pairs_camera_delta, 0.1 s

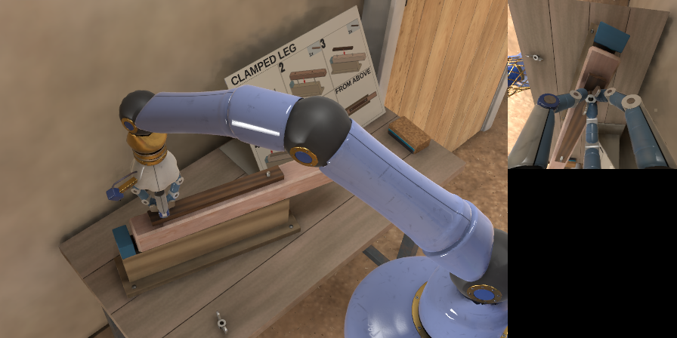R -180 70 1193, 2 65 76, -27 -73 63, 13, tips 0 -17 146, 11 6 145, -12 6 146. Base. Camera 1153, -1 -65 -76

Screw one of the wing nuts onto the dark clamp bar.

position x=-1 y=+1 z=-2 rotation rx=+0.0 ry=-0.4 rz=+0.3 grip=+2 thumb thumb_x=+0 thumb_y=-1 thumb_z=+0 index index_x=+1 index_y=+0 index_z=+0 middle middle_x=-2 middle_y=+0 middle_z=+0 | base forward=+0 left=+0 turn_left=+0.0
